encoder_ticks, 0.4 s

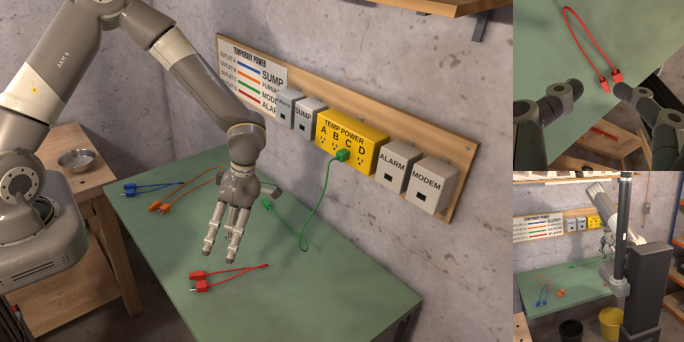R joints -29 45 -46 115 -123 -56 -68, 505 -72 195, -13 1 -99, -77 -62 9, 35, tips 0 -30 176, 30 125 156, 0 28 178, -30 125 156. Torso joints 985. Camera 150 -733 887, 44 70 -57, 84 -54 -1
1722,2562,1525,3354,653,1416,1280,35,0,-30,176,30,125,156,0,28,178,-30,125,156,985

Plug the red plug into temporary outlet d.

1823,2621,1601,3292,654,1289,1203,34,0,-30,176,30,125,156,0,27,178,-30,126,156,985
